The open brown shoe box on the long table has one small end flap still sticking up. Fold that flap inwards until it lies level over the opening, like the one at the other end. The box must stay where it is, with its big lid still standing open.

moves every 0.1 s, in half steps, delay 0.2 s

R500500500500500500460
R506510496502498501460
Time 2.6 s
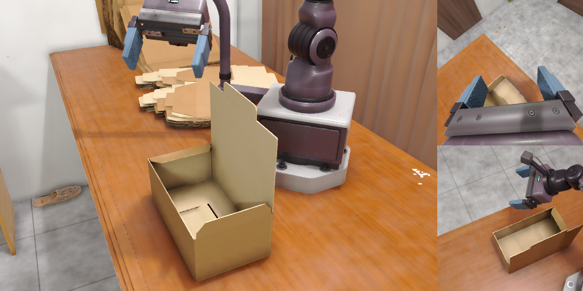C531 R479553394479563425402493521094e548491464

R513526487503492499460
R525548477505486497460
R534566467510482497460
R541576461511478498480
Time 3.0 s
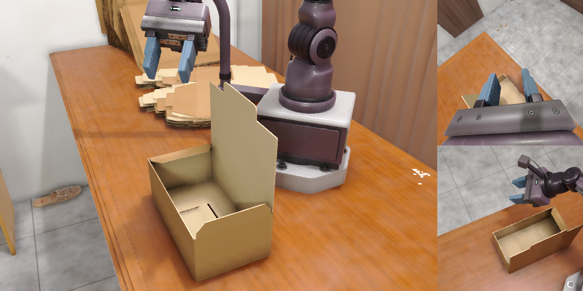C531 R481557392483564425402494517031e547491464

R543576460510476497500
R543576462510478497500
R543578462511478498500
R540580463511478498500
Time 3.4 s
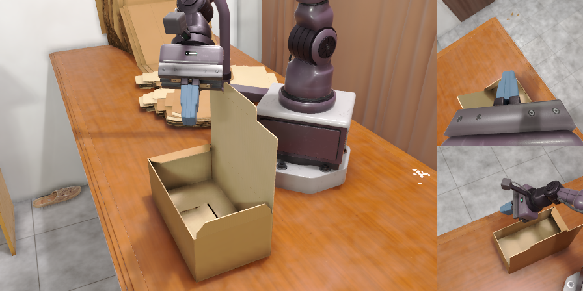C531 R490573384496570429400495501000e539492457

R539578465510478497500
R536574468509478499500
R531570472509480499500
R524558479507484498500
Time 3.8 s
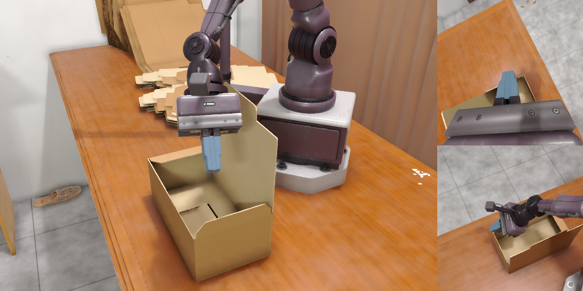C531 R498590376509575435401498484000e528497447

R518544485505488497500
R509526492503494499500
R503510497
hold
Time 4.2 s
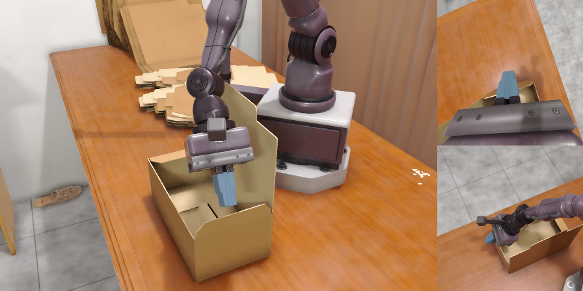C531 R503602372517578440404500473000e520503439

hold
R503512499
R505526497
R502534501
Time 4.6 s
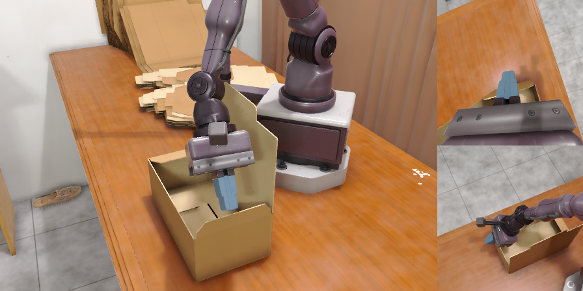C531 R503602371517578440404500473000e520504438

R497532508
R493524515
R494516517
R494510519
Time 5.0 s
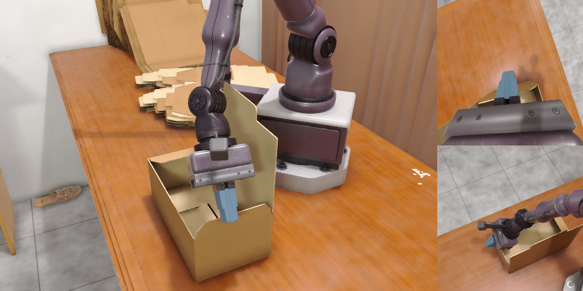C531 R503609372517578440404500473000e515507436

R492506518
R492508518
R492512516
R493514515
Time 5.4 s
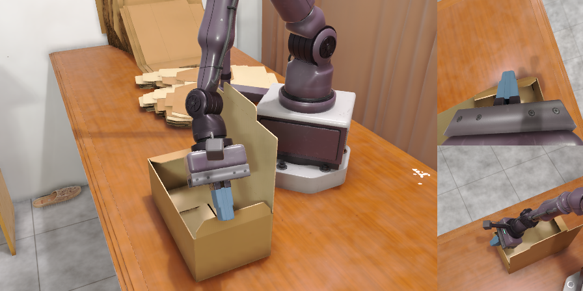C531 R502611376517578440404500473000e513508437

R494512511
R496512507
R498514506
R498512506
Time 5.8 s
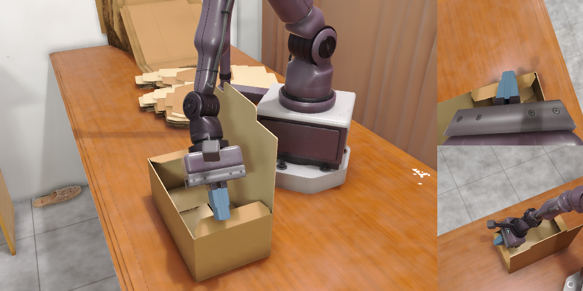C531 R501614379517578440404500473000e511509437

R499510504
hold
hold
hold
